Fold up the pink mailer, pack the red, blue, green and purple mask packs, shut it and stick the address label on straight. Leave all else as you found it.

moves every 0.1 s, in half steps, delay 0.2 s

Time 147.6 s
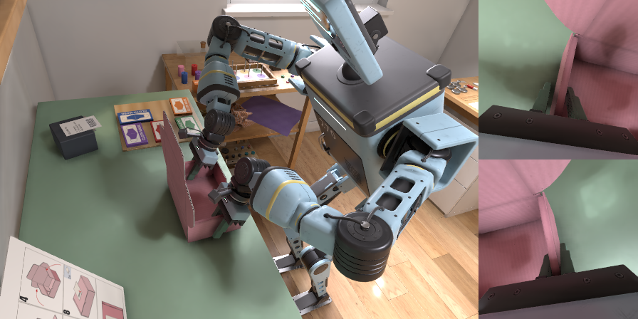C540 R480687442460590483461500592009e500598518 L502686389460590483462500592030e570621338

L500422500
L502426498502498498510
R495500503 L509448493509490497500
R491500509 L516470486517480495500e521482485
R483500518498502500500 L531470472532462491500
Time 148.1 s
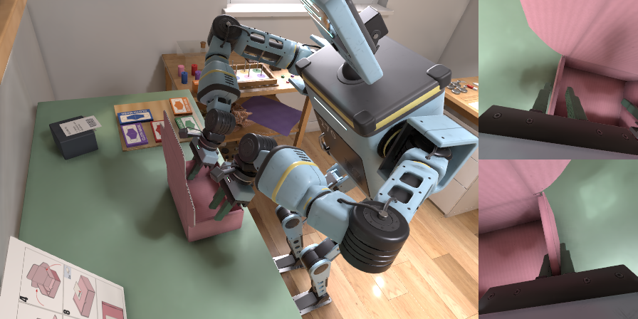C540 R480687442460590483461500592009e500598518 L502668389459590483462500592030e571612337

R476500523 L544460462544446489500
R474498526500502500500e497520532 L549454459551438488500
R474500526500504500500 L545454460551436486500
R473500528 L526454462551436482500
R473502528 L506456462550438479500
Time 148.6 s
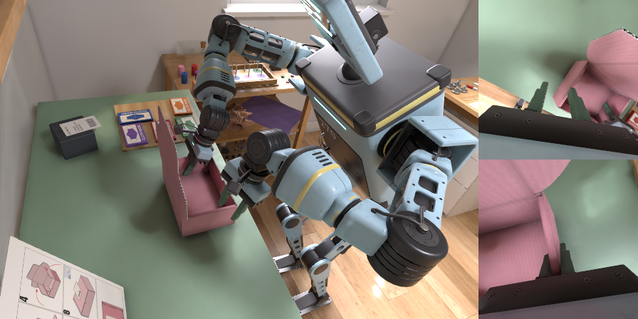C540 R475687447460590484462500593009e500600523 L511655382470595500429477567040e584610328

R474500526500502500500 L477458464548438475500
R474500526 L453460466549438473500
R472500526498502502500 L436460468547440471500
R474500526498502502500 L434462469545442473500
R481500519500502500500 L447472477534456479500
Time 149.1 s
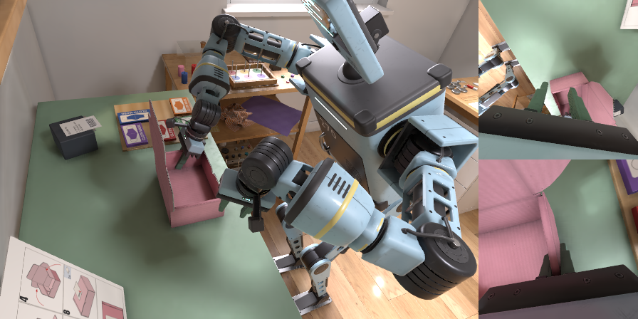C540 R468687454459590485464500593009e500602530 L510643372480593531402478502040e590610325

R488500512500502500521 L466482485520472487500
Re500508510 L485490492509486493500
hold
R500500502
hold
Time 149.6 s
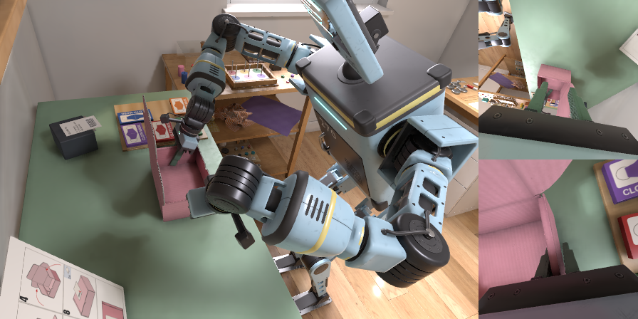C540 R463687458458590485466500594026e501603534 L498636366482586548406500465040e582610329

R500500500 L498502500
hold
hold
hold
R500476500
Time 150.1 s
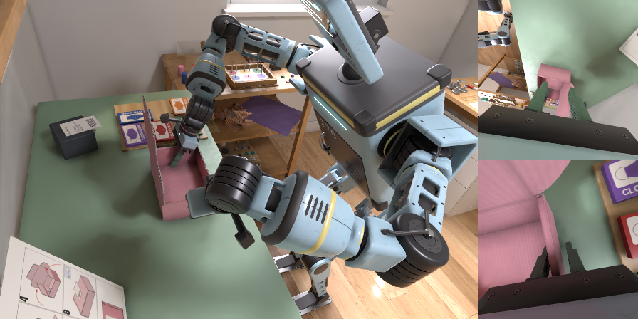C540 R463687459458590485466500594030e501603535 L498637366482586548406500465040e582610329

R502446500
R504412501500502498500
R505396507499510496540
R503412535496534489540e520456527
R500444563493558483540e519470533 Le502492498
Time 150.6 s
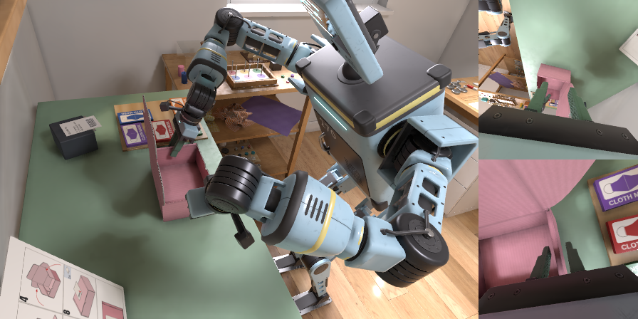C540 R464673459459590485467500594030e502598537 L498637366482586548406500465040e582610329

R498474577491572478539e516486537
R498492579492576476500
R500500575492576476500
R500500567489576478500e507520533
R500502551489574478500e502526525
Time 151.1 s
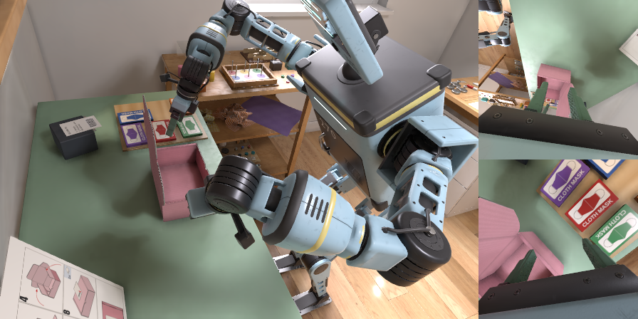C540 R464663476471596499525509596090e507592546 L498637366482586548406500465040e582609329

R501504535492574476500
R499504518492576476500
R499504506491572478500
R500504500494554485500
R500502498496534489500
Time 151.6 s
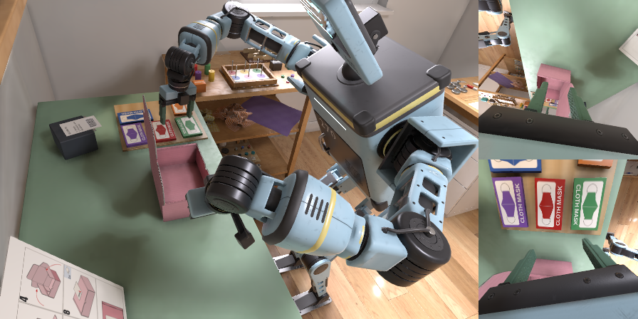C540 R464663487493600502583505555090e508596551 L498637366482586548406500465040e582610329

R500500498497516495500
hold
R500500500500500500500
hold
B500499500
B502495500
B506487499
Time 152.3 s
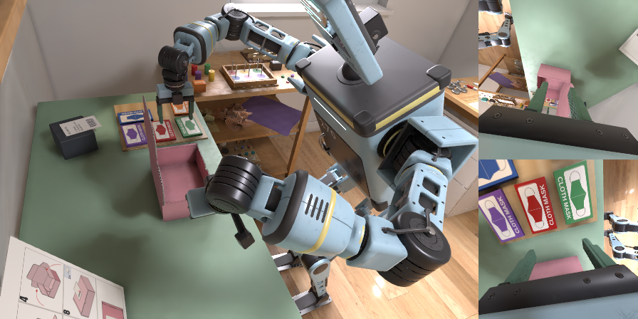C540 R464664486500600500594500535090e507598550 L498637366482586548406500465040e582610329

B511479499
B514474498
B515471498
B514472498
B511477499
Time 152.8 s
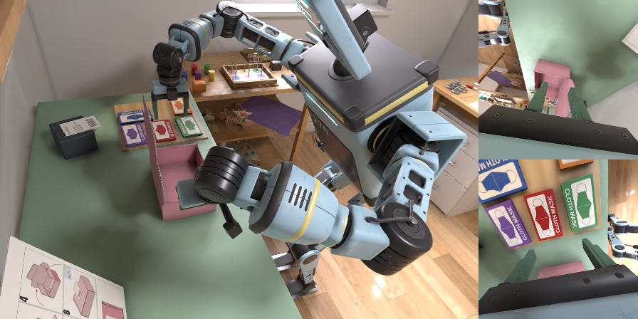C540 R457664493500600500594500535090e500598556 L491637373482586548406500465040e575610335

B508485499
B503493500
hold
hold
hold
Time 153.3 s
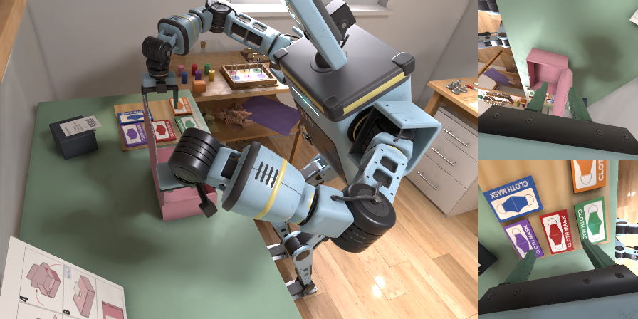C540 R448664502500600500594500534090e492598565 L482637382482586548406500466040e566610344

hold
hold
hold
hold
R500522500500500500497
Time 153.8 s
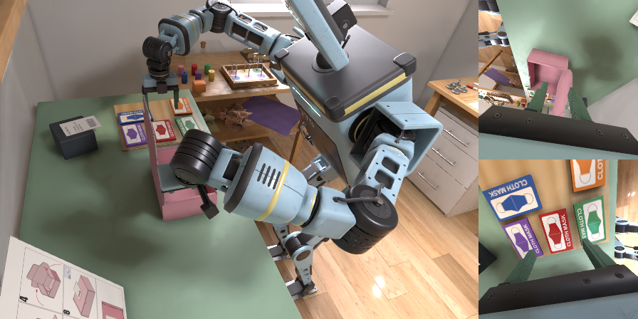C540 R449664502500600500594500534090e493598565 L483637381482586548406500465040e567610343

R498548500
R498570500
R498578500
R498576500
R498566500
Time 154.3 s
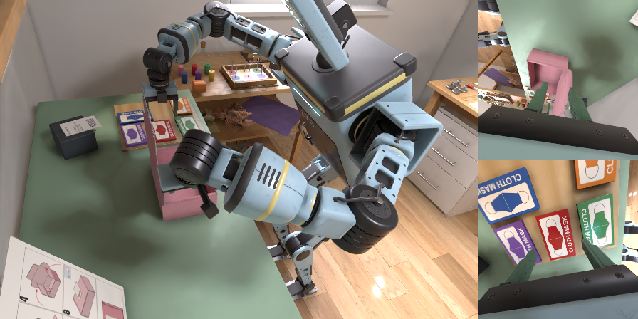C540 R449675501500600500594500534087e491602564 L483637381482586548406500465040e566610344

R500546502e494514489
R500528502
R500510500
hold
R500500500
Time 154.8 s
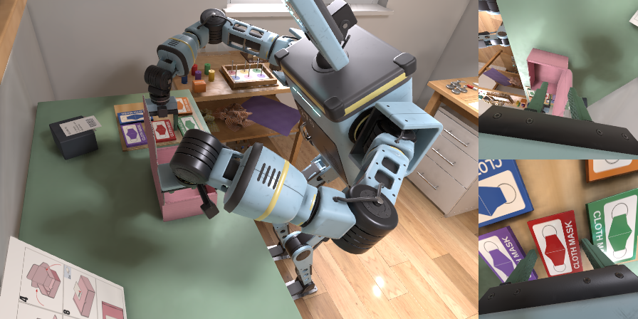C540 R448688502500600500594500535087e489608562 L483637381482586548406500465040e566610344

R500500500500500500480
hold
hold
hold
R500498500
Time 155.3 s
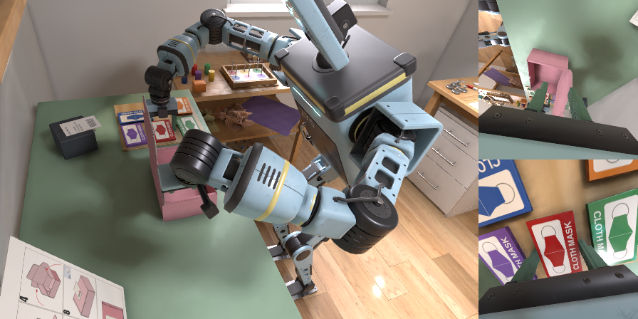C540 R449688502500600500594500535073e489608562 L483637381482586548406500465040e566610344

R500490500
R500480498500500500490
R500468498
R500462500
R500472500
hold
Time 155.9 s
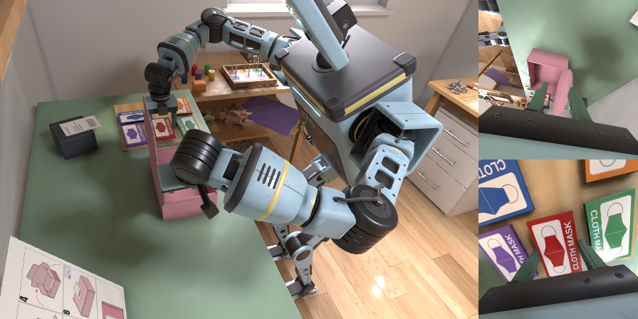C540 R449684501500600500594500535072e490606563 L483637381482586548406500465040e566610344

hold
hold
hold
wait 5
R500464498
R503430492
